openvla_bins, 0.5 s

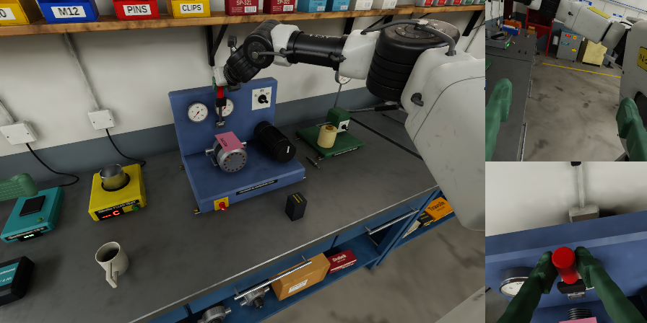R -80 -277 795, -35 -10 93, 92 -25 32, 21. L -271 69 233, 97 -8 24, 25 54 -80, 124. Camera 589, 0 -78 -62

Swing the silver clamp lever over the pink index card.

142 156 111 112 133 122 26 128 128 128 128 128 128 255
